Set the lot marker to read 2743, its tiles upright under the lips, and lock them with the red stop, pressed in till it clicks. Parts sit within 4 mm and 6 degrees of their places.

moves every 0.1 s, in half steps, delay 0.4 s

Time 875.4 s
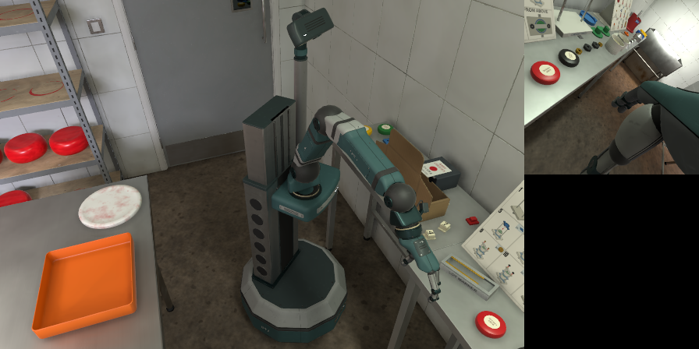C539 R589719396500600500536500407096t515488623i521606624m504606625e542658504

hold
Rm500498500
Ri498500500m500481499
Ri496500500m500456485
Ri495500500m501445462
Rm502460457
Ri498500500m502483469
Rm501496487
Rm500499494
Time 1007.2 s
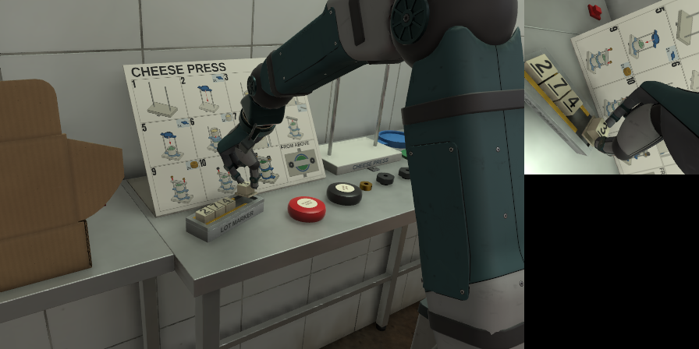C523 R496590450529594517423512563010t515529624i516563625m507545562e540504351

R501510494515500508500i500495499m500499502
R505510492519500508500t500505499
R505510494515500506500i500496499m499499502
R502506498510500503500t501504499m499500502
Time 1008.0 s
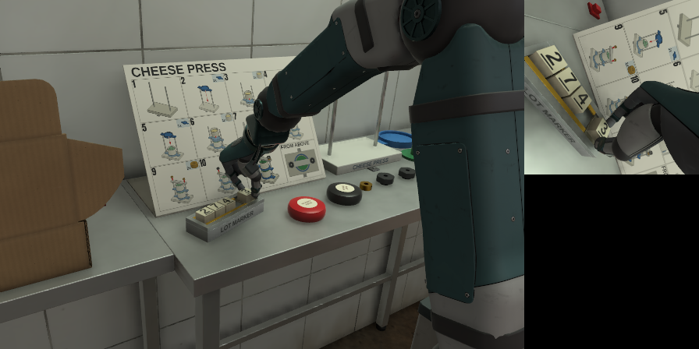C523 R497594450524593529423500563010t515528624i515563625m506544565e541503348

R498504498t501509498i502490497
R496504496t501511498i502488497m500501498
R493504491498500500500t501511497
R488504485498500502500m500500497
R482504478496500502500t502511497m500500498
R479504473494500503500
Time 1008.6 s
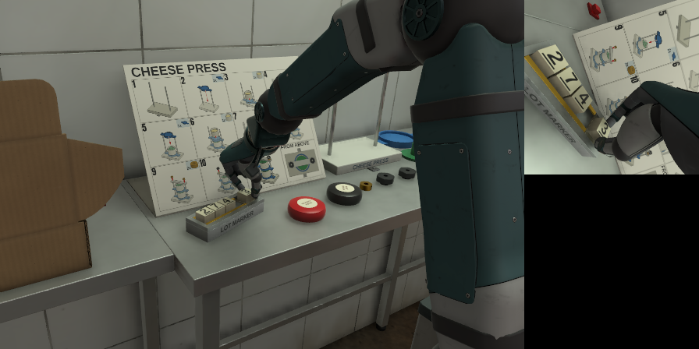C523 R496594450523593529423499563010t515528624i516563625m506544567e541503348

R481504476
R486504482
R491504489
R494504495498500500500
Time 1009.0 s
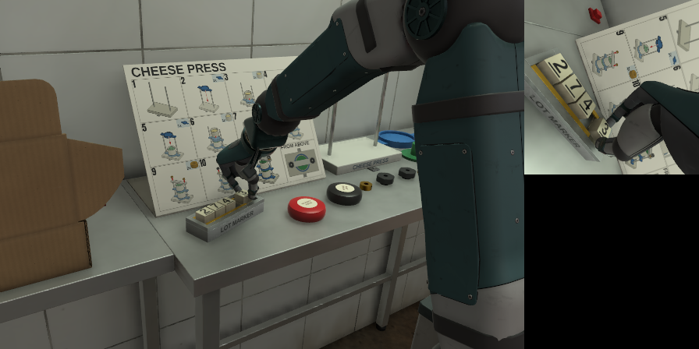C523 R494594447522594528423499563010t514529624i515562625m506544563e541503346

R498504498
R498504498
Rt502508498i501492497
R498500498t501503499i501497499
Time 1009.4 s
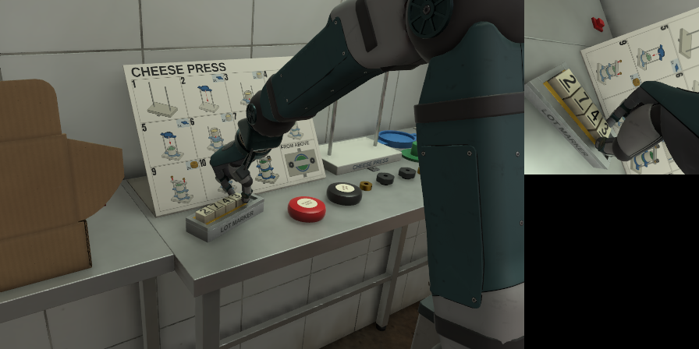C523 R492594444521594527422499563010t514529624i515562625m506545563e541502345

R498498498t500499500i500501500
R498494498t500497500i500503500
R498488498t500495500i500505500
R498470500t501490500i500511500m500500502
R494450499t501494500i500509500m500498507
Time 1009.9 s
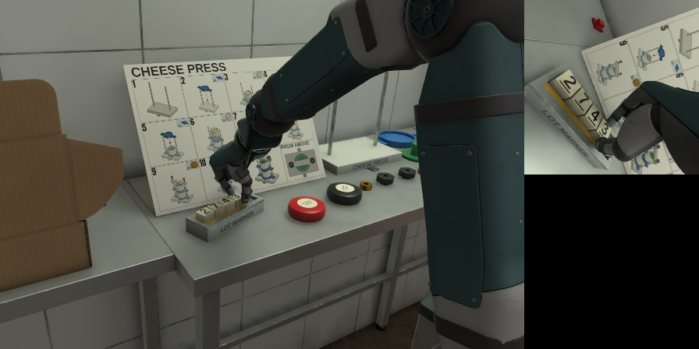C523 R492594444521594526422500563011t514528624i515564625m506545563e541502345

R479430494496500504500i500505500m500498508
R459422487491502505500m500499507
R436428483489504509500m500501504
R418442481487504511500m500501503
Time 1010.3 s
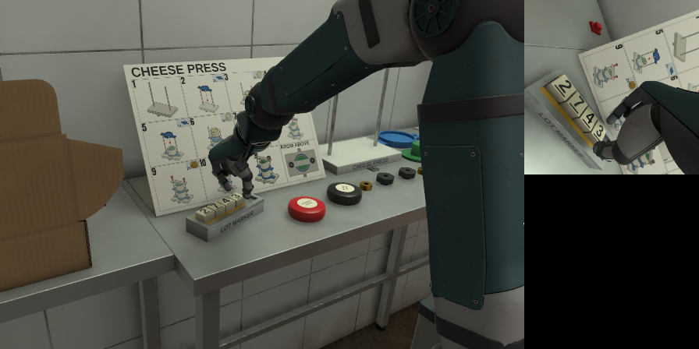C523 R491588444521594526422500563024t515520624i515573625m506544566e542502343

R403460483485506512500
R397474486484508514500
R394486494484510514500
R393494502486512515500
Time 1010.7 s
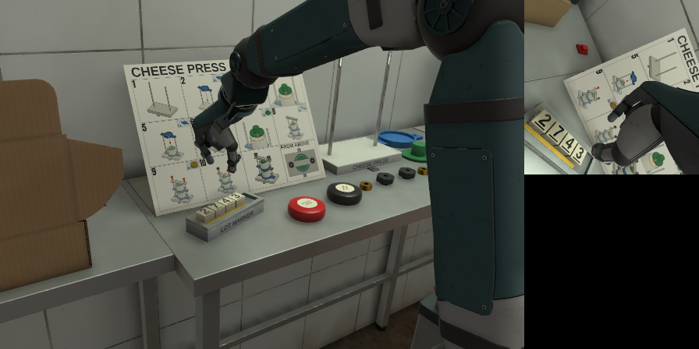C523 R479574440516597519424500565024t515519624i515574625m506543573e541501342

R392500510486514515500
R392508516486516515500
R397516525488516515500
R402526531490518517500
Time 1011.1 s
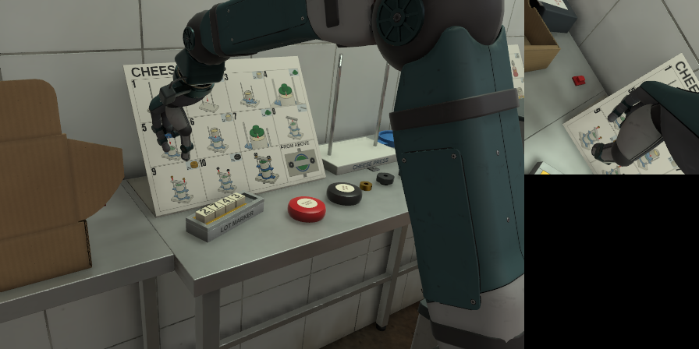C523 R458570439508599507428501570025t515519624i515574625m506543574e532505349

R409540536490518515500
R419556537490518515500
R438576533495514511500
R459584524497510510500
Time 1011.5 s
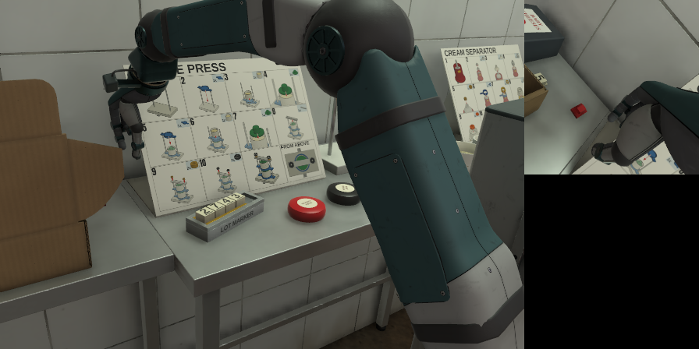C523 R437573444498600497437501577024t515519624i515574625m506543574e519515360

R478576514
R491560505
R500534500
hold
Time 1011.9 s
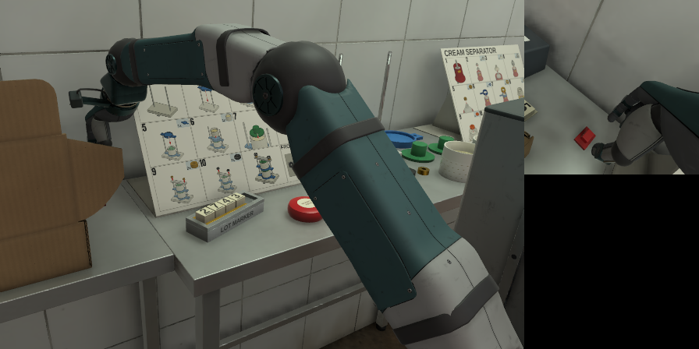C523 R423587450489599492445501583024t515519624i515574625m506543574e509527368

hold
hold
R498512502t500504500i500496500
R496522504500498498500
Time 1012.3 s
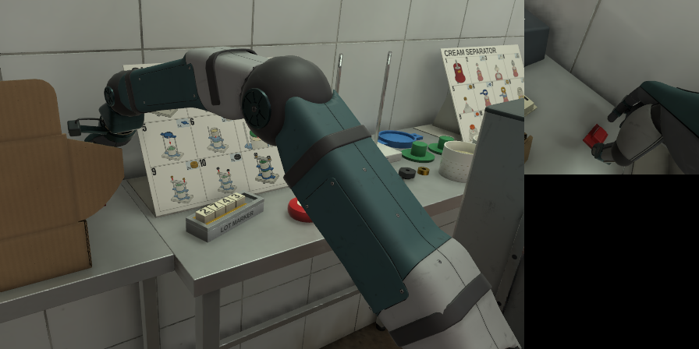C523 R422595451488599492445500584024t515519624i515574625m506543574e508529370

R496524502t500504500i500496500
R498514500t500503500i500496500
R500506498t500503500i500496500
R500502500t500503500i500496500
Rt500503500i500495500
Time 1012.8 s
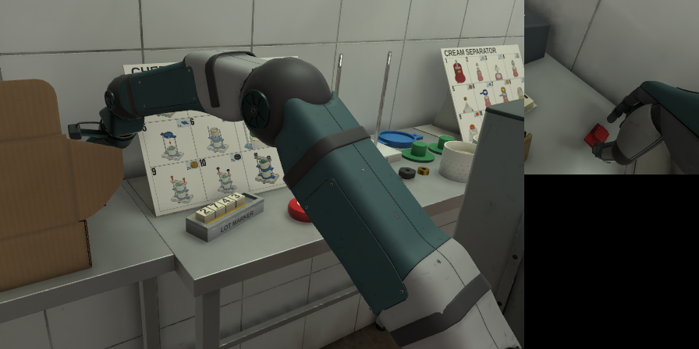C523 R422598451489599492445501583020t515522624i515571625m506543574e507530370

Rt500503500i500495500
Rt500503500i500495500
Rt500498500i500495500
Rt500501500i500498499
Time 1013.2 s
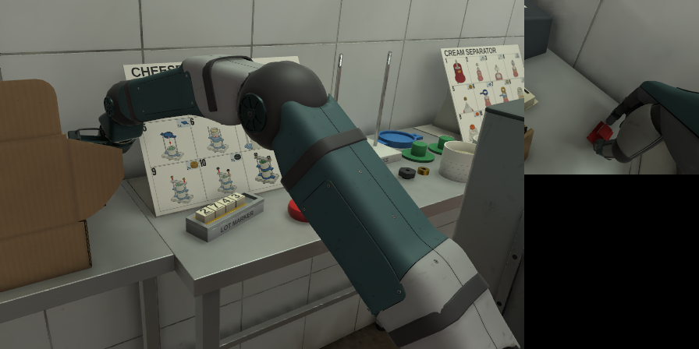C523 R422600451489599492445501583014t515526624i516567625m506543574e506530371

Rt500506499i500495498m500500499
Rt501512497i501492497m500500497
Rt501512497i502491497
Rt501512497i502490497m500500497
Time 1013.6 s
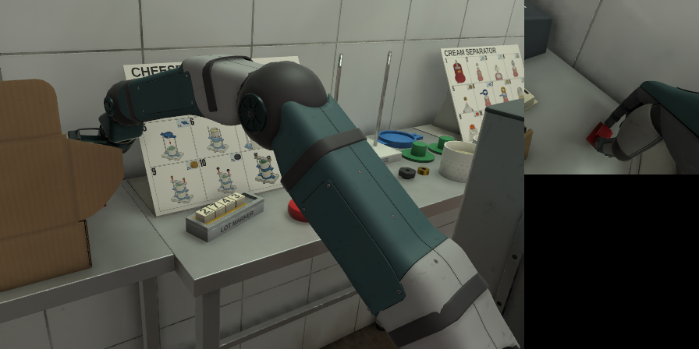C523 R422600451489599492445501583011t515526624i515562626m506543574e506530371

Rm500500497
Rm500500497
Rm500500497
hold
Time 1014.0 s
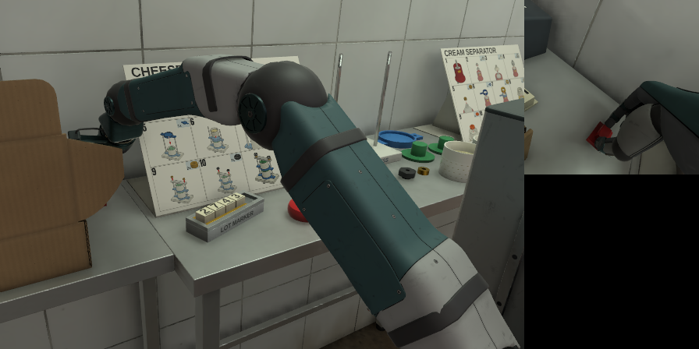C523 R422600451489599492445501583008t515529624i516561625m506544572e506530371

R500500500502498500500t501509498i501491498m500500497
R500500500504492496500t501507498i500493498m500500497
R500502500507484491500t501506499i500494498m500500497
R500502500512476485500t501505499m500501498
